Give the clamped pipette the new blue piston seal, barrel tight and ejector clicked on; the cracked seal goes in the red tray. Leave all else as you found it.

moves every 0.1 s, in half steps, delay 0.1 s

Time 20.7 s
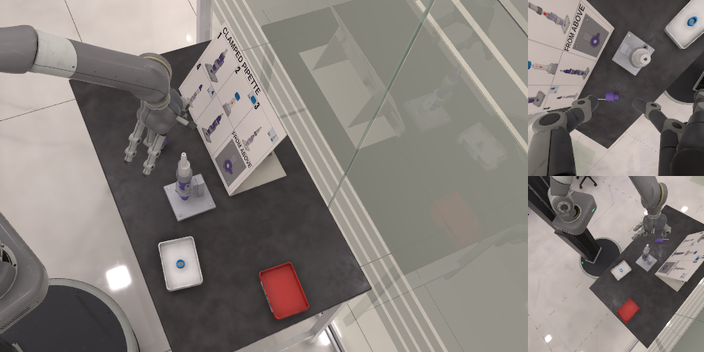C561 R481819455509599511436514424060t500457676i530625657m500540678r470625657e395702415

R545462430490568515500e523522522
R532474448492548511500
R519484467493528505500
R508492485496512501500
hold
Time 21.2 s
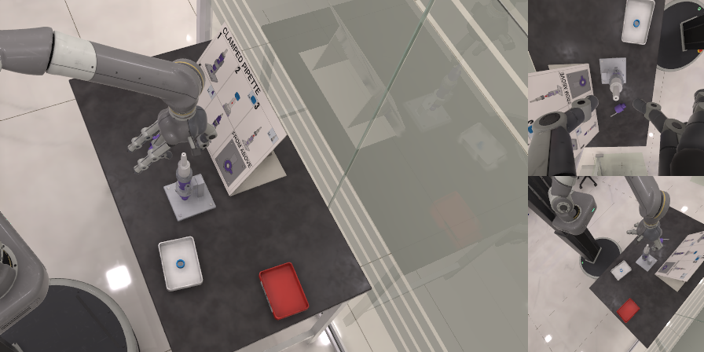C561 R491810439500600501405500468060t500457676i530625657m500540678r470625657e400706420

hold
R502504500
R500514500
R500528502
R500550502
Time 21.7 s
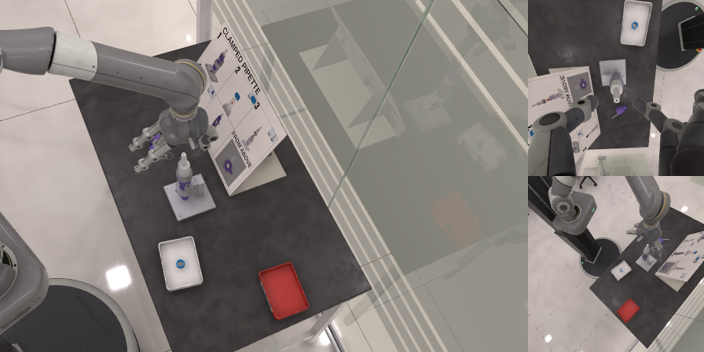C561 R491811438500600500405500469060t500457676i530625657m500540678r470625657e400707420

R502570502
R501580504
R502582502500502500500
R500578500
R498568500
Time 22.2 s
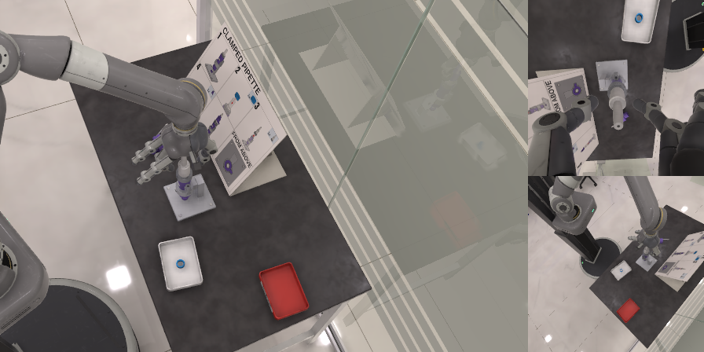C561 R491830439499600500405499470060t500457676i530625657m500540678r470625657e405716428

R498550500
R500530498
R500512500
R500504500
hold
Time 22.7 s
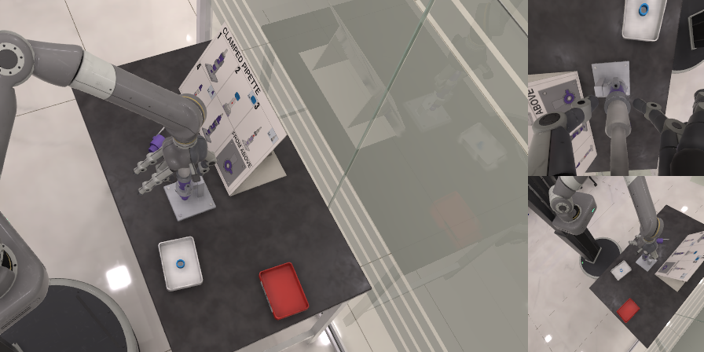C561 R491842439499600500405500470060t500457676i530625657m500540678r470625657e407722431

Rt500504500m500496500
Rt500505500m500495500
Rt500505500m500495500
Rt500505500m500495500
Rt500505500m500495500
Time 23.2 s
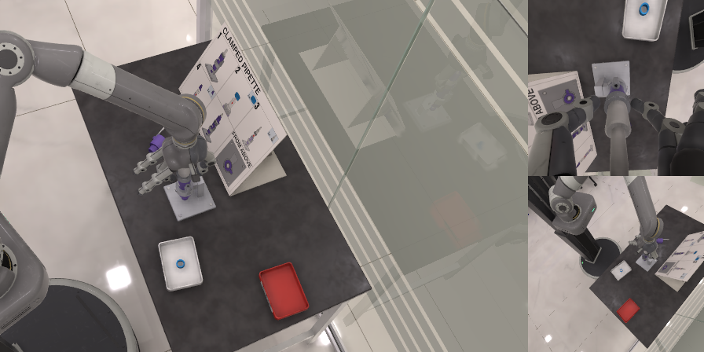C561 R491842439500600500405500470052t500461676i530625657m500536678r470625657e407722431

Rt500505500m500495500
Rt500505500m500499500
Rt500505500m500501500
Rt500505500m500501500
Rt500505500
